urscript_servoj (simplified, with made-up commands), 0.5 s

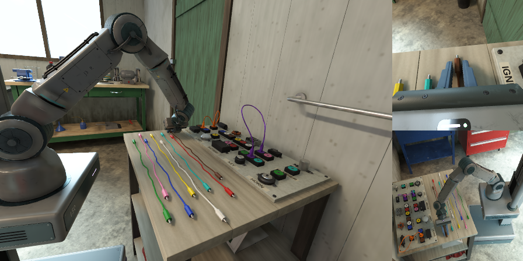R joints -14 39 13 105 65 48 50, 484 375 15, -17 76 -63, 97 22 0, 18. Torso joints 387. Base. Camera 386 -521 318, 24 92 -31, 97 -23 7
servoj([-0.2512, 0.6794, 0.2200, 1.8272, 1.1311, 0.8315, 0.8756])
rq_move(214)
set_torso([0.387])
set_base([0.000, 0.000, 0.0000])

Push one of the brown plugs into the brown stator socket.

servoj([-0.2499, 0.6870, 0.2208, 1.8235, 1.1319, 0.8345, 0.8772])
rq_move(255)
set_base([0.000, 0.000, 0.0004])
